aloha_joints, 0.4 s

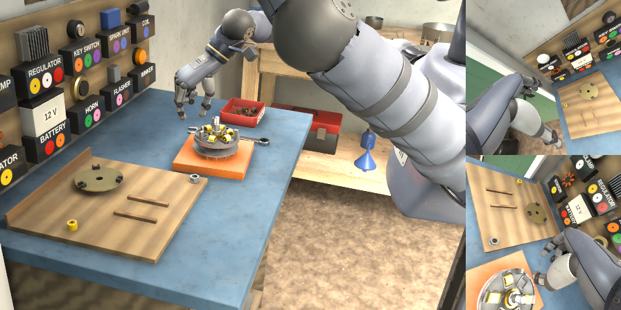R joints 93 45 -81 105 76 -68 25, 569 -126 135, 5 -7 -100, 80 59 0, 18, tips 15 24 124, 15 70 125, 7 44 74, -10 40 66, -22 39 59. L joints 125 20 -75 64 -100 104 -133, 580 119 443, 0 0 -100, -100 -9 0, 96, tips 15 12 123, 21 -106 124, 4 -106 125, -13 -107 122, -28 -104 102. Torso joints 600. Base. Camera 331 877 570, 12 -88 -46, -98 -17 6
[2.190, 0.349, -1.315, 1.125, -1.738, 1.820, -2.319, 1.00, 0.015, 0.012, 0.123, 0.021, -0.106, 0.124, 0.004, -0.106, 0.125, -0.013, -0.107, 0.122, -0.028, -0.104, 0.102, 1.625, 0.778, -1.420, 1.828, 1.320, -1.188, 0.433, 0.19, 0.015, 0.024, 0.124, 0.015, 0.070, 0.125, 0.007, 0.044, 0.074, -0.010, 0.040, 0.066, -0.022, 0.039, 0.059, 0.600, 0.000, 0.000, 0.000]

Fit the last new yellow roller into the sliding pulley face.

[2.190, 0.350, -1.315, 1.127, -1.738, 1.820, -2.318, 1.00, 0.015, 0.012, 0.123, 0.021, -0.106, 0.124, 0.004, -0.106, 0.125, -0.013, -0.107, 0.122, -0.028, -0.104, 0.102, 1.561, 0.468, -1.406, 1.551, 1.202, -1.176, 0.842, 0.19, 0.015, 0.023, 0.124, 0.015, 0.070, 0.125, 0.007, 0.044, 0.074, -0.010, 0.040, 0.066, -0.021, 0.039, 0.060, 0.600, 0.000, 0.000, 0.000]
